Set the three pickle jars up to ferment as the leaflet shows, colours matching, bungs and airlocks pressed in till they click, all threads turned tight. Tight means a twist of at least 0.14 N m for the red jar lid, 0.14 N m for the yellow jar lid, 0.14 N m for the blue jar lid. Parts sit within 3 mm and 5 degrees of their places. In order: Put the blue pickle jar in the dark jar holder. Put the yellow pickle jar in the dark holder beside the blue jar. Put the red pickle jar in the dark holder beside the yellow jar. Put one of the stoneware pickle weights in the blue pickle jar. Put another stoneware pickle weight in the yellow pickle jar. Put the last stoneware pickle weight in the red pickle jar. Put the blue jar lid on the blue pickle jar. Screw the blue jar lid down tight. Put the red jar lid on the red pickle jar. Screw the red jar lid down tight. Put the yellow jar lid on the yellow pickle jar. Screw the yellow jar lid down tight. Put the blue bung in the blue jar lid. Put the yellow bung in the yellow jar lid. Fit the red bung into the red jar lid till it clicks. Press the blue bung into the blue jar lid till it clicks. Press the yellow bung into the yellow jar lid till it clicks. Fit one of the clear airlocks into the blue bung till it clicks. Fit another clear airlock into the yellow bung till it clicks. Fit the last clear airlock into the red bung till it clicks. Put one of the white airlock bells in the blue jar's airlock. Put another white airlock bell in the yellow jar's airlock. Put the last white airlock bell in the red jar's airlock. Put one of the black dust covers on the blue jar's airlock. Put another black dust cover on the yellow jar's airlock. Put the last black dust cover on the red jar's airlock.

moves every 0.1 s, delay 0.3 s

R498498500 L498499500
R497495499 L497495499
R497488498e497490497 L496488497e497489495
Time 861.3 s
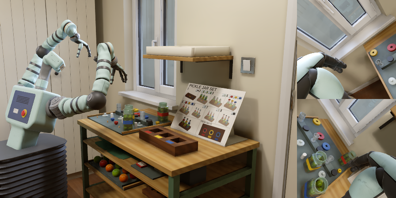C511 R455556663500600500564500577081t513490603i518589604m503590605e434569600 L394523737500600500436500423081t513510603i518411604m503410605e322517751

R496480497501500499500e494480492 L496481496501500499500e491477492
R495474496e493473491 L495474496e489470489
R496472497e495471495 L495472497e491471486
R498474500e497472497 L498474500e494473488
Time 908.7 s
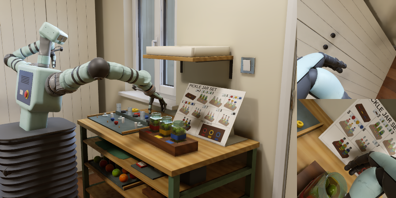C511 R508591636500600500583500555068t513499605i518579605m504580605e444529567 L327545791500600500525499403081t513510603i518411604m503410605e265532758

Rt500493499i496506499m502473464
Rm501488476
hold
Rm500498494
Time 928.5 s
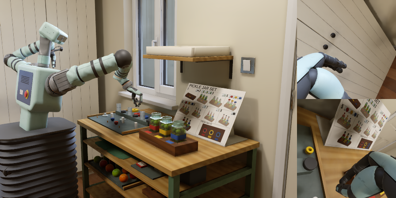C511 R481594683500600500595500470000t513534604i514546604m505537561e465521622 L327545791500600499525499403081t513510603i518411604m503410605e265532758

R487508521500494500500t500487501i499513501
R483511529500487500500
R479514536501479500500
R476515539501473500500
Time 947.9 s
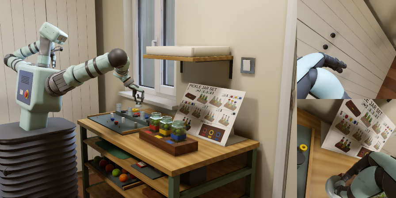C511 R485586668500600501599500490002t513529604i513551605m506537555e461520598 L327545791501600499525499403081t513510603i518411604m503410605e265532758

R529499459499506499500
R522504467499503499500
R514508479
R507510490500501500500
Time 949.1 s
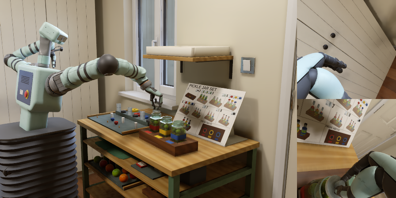C511 R508587636500600500595500469002t513529604i513551605m506537555e453525578 L327545791500600500525499403081t513510603i518411604m503410605e265532758

R499503499
R499504499
R499506500
R499508500
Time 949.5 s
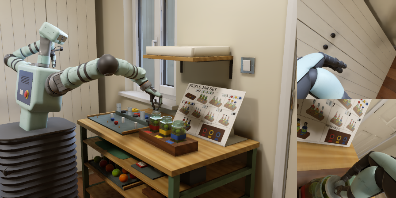C511 R508588636500600500595500469002t513529604i513551605m506537555e453526577 L327545791500600500525499403081t513510603i518411604m503410605e265532758

R499509499
R499508499
R499506500
R499504500
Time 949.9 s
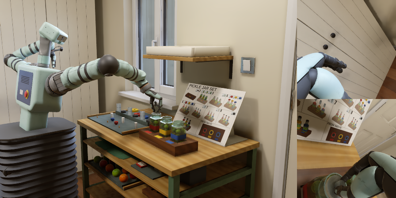C511 R508591636500600500595500469002t513529604i513551605m506537555e453526578 L327545791500600500525499403081t513510603i518411604m503410605e265532758

R499502499t500505499i501495499m500500499
Rt500502500i500498500
Rt500499500i500501500m500500501
Rt500499500m500500501
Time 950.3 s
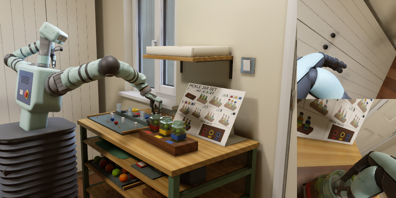C511 R508595636500600500595500469002t513529604i513551605m506537555e454527579 L327545791500600500525499403081t513510603i518411604m503410605e265532758

Rt500498500i500502500
hold
hold
Ri500501500
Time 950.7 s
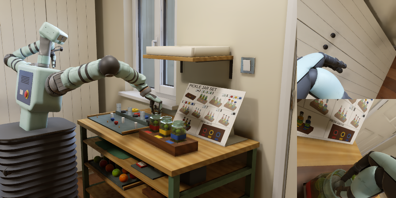C511 R508595636500600500595500469005t513527605i513552605m506537555e454527579 L327545791500600500525499403081t513510603i518411604m503410605e265532758

hold
hold
Ri499502500
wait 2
Ri500502500
R500498500
R500493500
R499487499
R499483499t500499500i500499500m500500502
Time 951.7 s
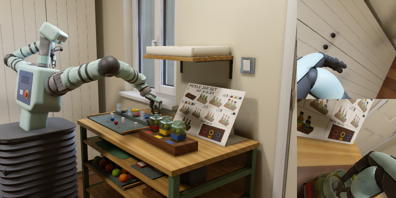C511 R508595636500600500595500469006t513527605i513553605m506537555e454527579 L327545791500600500525499403081t513510603i518411604m503410605e265532758

R499481499m500499504
R499480499m499500504
R499482499m499500504
R499489500m500500502
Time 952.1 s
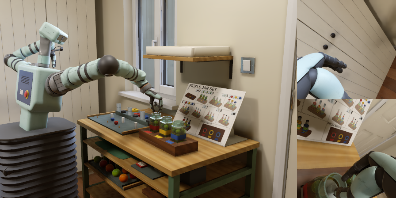C511 R508590636500600500595500469007t512526605i513554605m506537556e453526578 L327545791500600500525499403081t513510603i518411604m503410605e265532758

Rm500500502
Rm500500502
hold
hold
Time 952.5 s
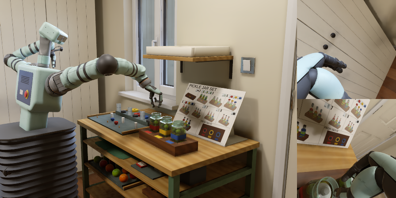C511 R508584636500600500595500469007t512526605i513554605m505536561e452525577 L327545791500600500525499403081t513510603i518411604m503410605e265532758

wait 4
Rt500498500i500502501m500500501
Rt500491501i500511502m499501510
Rt500479502i502522502m499511529
Rt500470499i505528499m499537539
Rt501473497i507524497m500548531
Rm501537514
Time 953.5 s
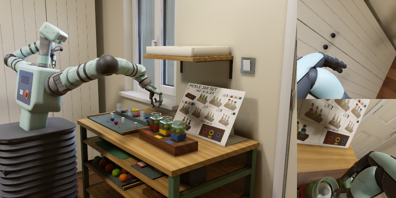C511 R508584636500600500595500469011t512523605i513557606m505536565e452525577 L327545791500600500525499403081t513510603i518411604m503410605e265532758

Rm501522502
Rt500497499m501510499
hold
hold
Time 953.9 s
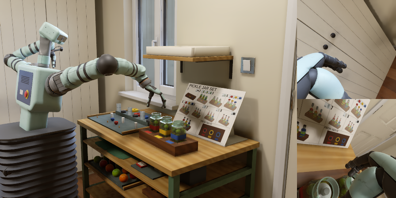C511 R508584636500600500595500469078t513493604i519587605m504579606e452525577 L327545791500600500525499403081t513510603i518411604m503410605e265532758

R497500507t500508501i500495501m500495500
R496502517
R495504528500499500500i500494501m500494501e513493524
R493507538500498500500i500499500m500499500e516491533
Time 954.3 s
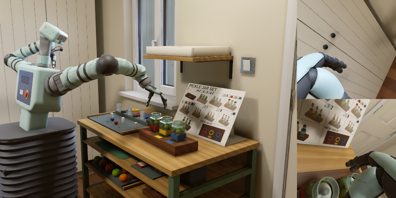C511 R508584636500600500595500469081t513490603i520589604m505589605e452525577 L327545791500600500525499403081t513510603i518411604m503410605e265532758

R491509549500496500500t500506501i500497500m500497500
R489510557500494500500t499501500i500501500m500500499
R488511560501493500500t500505500i500499500m500498500
R488512560501492499500t500497499
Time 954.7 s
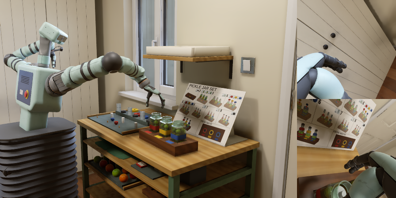C511 R506587648500600500596500471072t513498604i520582606m505583605e458523587 L327545791500600500525500403081t513510603i518411604m503410605e265532758

R489512561501491499500t500497500i500498500
R489512561501490500500
R489512561501490500500
R489512561501490499500
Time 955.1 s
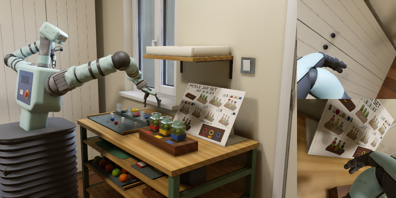C511 R501593675500600499598500481067t513501605i520581606m505581605e465523610 L327545791500600500525499403081t513510603i518411604m503410605e265532758

R489512561501490499500
R489512560501491500500
R490514559501492500500
R490516557501493499500
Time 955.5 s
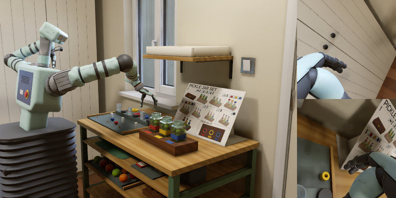C511 R496599703500600499600500495070t513498605i520580606m505581605e466528634 L327545791500600500525499403081t513510603i518411604m503410605e265532758

R492518547502495499500
R494520535
R497518521
R499515509501499499500
